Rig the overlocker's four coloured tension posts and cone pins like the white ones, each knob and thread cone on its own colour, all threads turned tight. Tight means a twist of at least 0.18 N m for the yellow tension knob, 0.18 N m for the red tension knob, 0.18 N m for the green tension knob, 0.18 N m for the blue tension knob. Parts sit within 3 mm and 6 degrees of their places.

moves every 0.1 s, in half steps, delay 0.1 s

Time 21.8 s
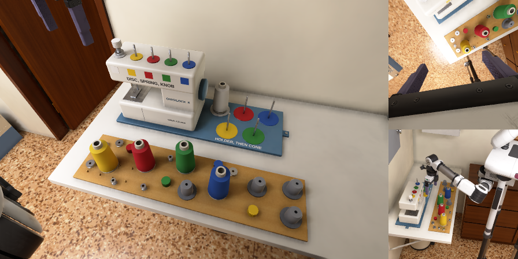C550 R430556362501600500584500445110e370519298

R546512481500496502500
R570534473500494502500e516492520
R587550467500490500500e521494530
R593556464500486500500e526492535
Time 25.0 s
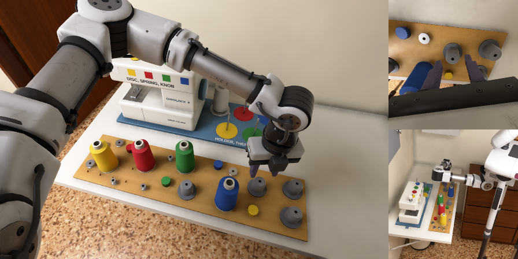C550 R540629319501600500600499506045e458544347

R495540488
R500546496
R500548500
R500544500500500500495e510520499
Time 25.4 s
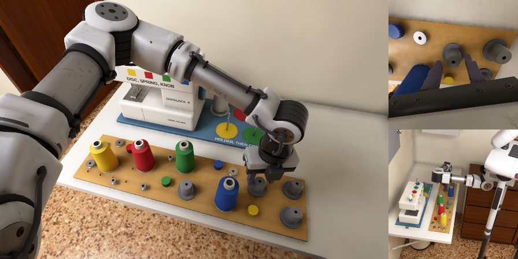C550 R540637317500600500600500505045e459548347

R500528500
R500514500
R500504500500500500495
hold
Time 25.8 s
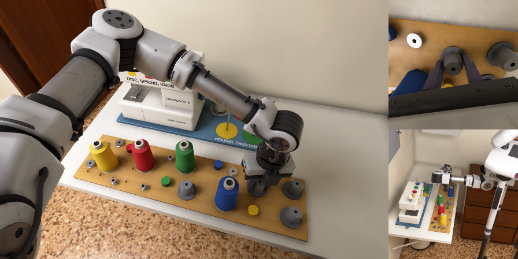C550 R540642317500600500600500505035e460551347

R500500500500500500495
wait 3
R500500500500500500495
hold
hold
R500476502
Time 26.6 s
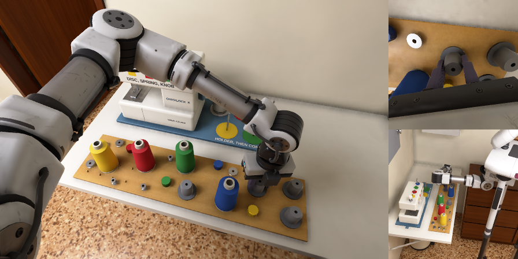C550 R540642317500600500600500505033e460551347

R503452508
R511430531500496500500e490460499
R518424558498492500500e488462499
R529428583498486500500e492470499
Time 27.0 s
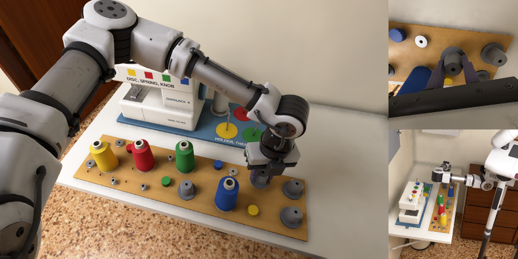C550 R542630323500600500600500508033e458545347

R532440597500482500500e502478498
R535454603500478500500e512488497
R535460607500478500500e518492496
R536466609502480500500e528500495
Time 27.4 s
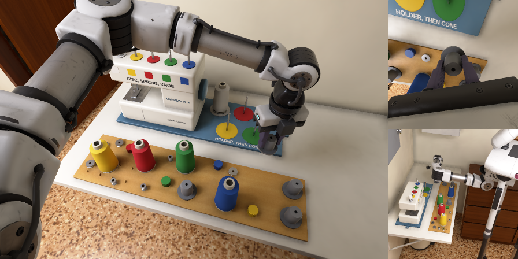C550 R548620341500600499598500520033e459542347

R538472611502480500500e535502492
R538476611502480500500e543504489
R538478611502480498500e553508488
R538484609502480498500e561514484
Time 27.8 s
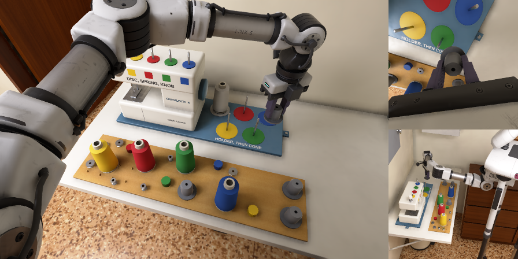C550 R556614366500600499594500535033e469543345

R535490605502480500500e572518476
R529500583502482500500
R520508556502488500500
R511516529502494500500
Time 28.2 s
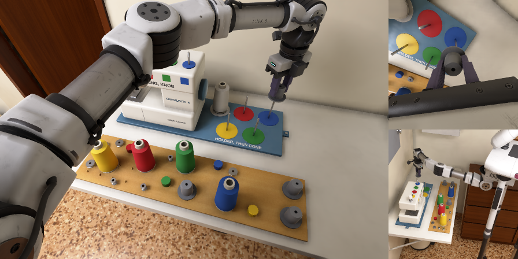C550 R561613382500600500589500546033e479546341

R505516512
R500510502
R500504498500500500500
hold
